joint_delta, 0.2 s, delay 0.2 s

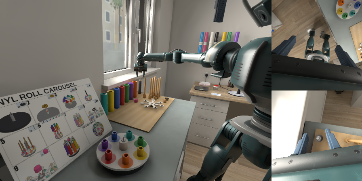R joints 48 88 -51 45 -122 76 -104, 240 -864 184, -22 -51 -83, -92 40 -1, 48. L joints 153 21 -121 80 -34 100 -132, 401 115 503, 0 0 -100, 0 -100 0, 110. Torso joints 429. Base. Camera 699 343 426, -31 -91 -29, -95 32 4

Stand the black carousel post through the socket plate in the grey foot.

R468478481470516453504500 B500500500
